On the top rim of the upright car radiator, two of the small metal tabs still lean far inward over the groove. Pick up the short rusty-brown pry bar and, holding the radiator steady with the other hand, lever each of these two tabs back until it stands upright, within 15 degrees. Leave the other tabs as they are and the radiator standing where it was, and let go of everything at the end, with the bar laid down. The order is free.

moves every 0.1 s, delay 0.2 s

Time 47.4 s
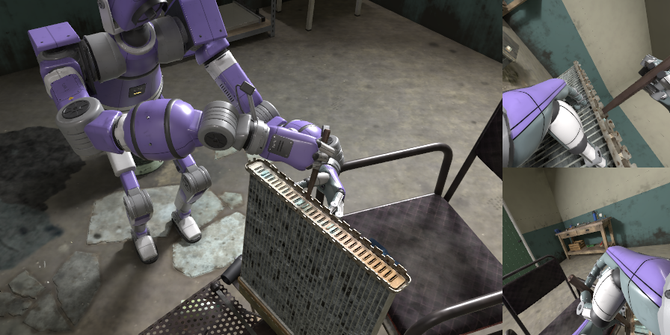C542 R535637418568557547566481427002t518534606i519555608m506545563r490543555e415631431 L526666409423489437436500577091t516507624i521401625m504400625r488400621e506692517

hold
R497502497504500496500 Lt499499500
R493499494508500491500
R490494491509500488500
R490490491509500488500
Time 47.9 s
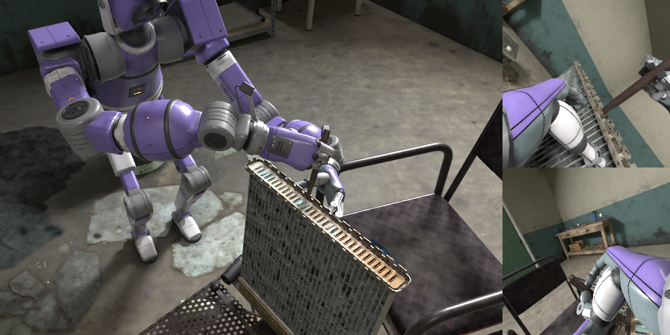C542 R535637417570552549565481426002t518534606i519555608m506545563r490543555e413634429 L526666409423489437436500577091t515506624i521401625m504401626r488400621e506692517

R489484491509500488500 L503500501
R490483490509500489500 L507501501
R496489484507501489500 L510501496
R503496479506503490500 L510500491
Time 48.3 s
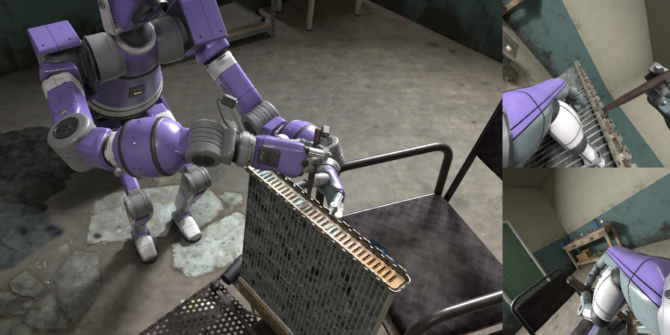C542 R530631413577533554562480424002t517534606i519555608m506545563r490543555e409641428 L527666409423490437437500577090t515506624i521401625m504401626r488400621e507691516

R506500475505504490500 L510500488
R507499475505504490500 L510500488t501500500
R507500475505504490500 L508500490
R506497477504504490500 L506500492
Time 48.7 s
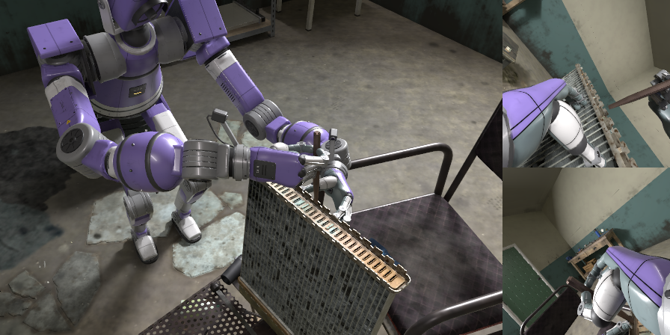C542 R531628404583516553555478420002t517534606i519555608m506545563r490543555e416648432 L532666405423489437437500577090t514506624i521401625m504401626r488400621e508686511

R504491484501503492500e525503517 L504500494
R503492490501502495500e525504520 L502500496
R503506493503502498500e521507518 L502500498
R502510495e511506511
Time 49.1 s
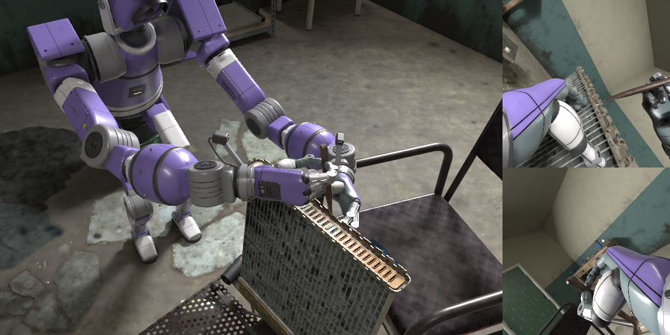C542 R534625395587503550549475417002t517534606i519555608m506545563r490543555e427650439 L534666401423489437437500577090t515506624i521401625m504401626r488400621e509683508

Re503502504
hold
hold
hold
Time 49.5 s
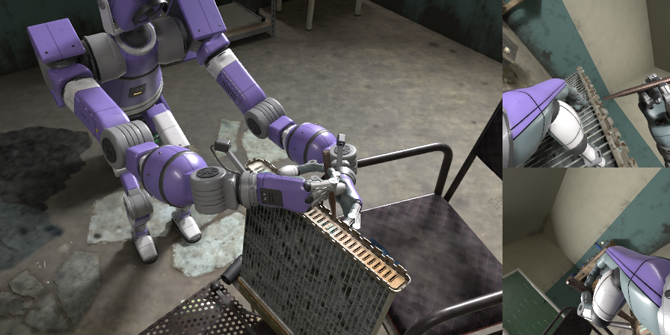C542 R534628394587501549548477415002t517534606i519555608m506545563r490543555e430651442 L534666401423489437437500577090t515506624i521401625m504401626r488400621e509682507

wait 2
R499499500
hold
R500500500500500501500
hold
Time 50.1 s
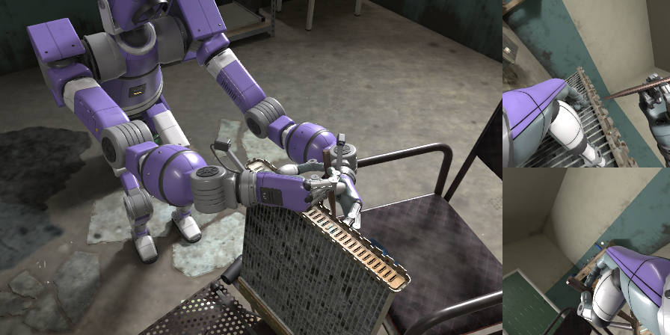C542 R534628394587501549547476415002t517534606i519555608m506545563r490543555e429651441 L534666401423489437437500577090t515506624i521401625m504401626r488400621e509682507

R500499500500500500500
R500501499502499499500 L499500500
R500503499505499499500 L498500499
R500505500507499499500
